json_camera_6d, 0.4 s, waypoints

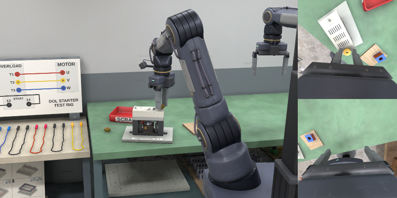R 486 -108 1558, 0 96 28, 100 -1 3, 110. L 49 21 1488, -1 96 29, 61 -22 76, 32. Base. Camera 577, 0 -96 -29
{"right": {"position": [0.486, -0.108, 1.558], "rotation": [-0.028, -0.284, 0.959, 1.000, -0.005, 0.028], "gripper": 0.110}, "left": {"position": [0.049, 0.021, 1.488], "rotation": [-0.793, -0.181, 0.582, 0.610, -0.223, 0.761], "gripper": 0.032}, "base": [0.000, 0.000, 0.000]}

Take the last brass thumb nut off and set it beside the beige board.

{"right": {"position": [0.486, -0.108, 1.558], "rotation": [-0.028, -0.285, 0.958, 1.000, -0.005, 0.028], "gripper": 0.110}, "left": {"position": [0.049, 0.021, 1.488], "rotation": [-0.019, -0.286, 0.958, 1.000, -0.003, 0.019], "gripper": 0.032}, "base": [0.000, 0.000, 0.000]}
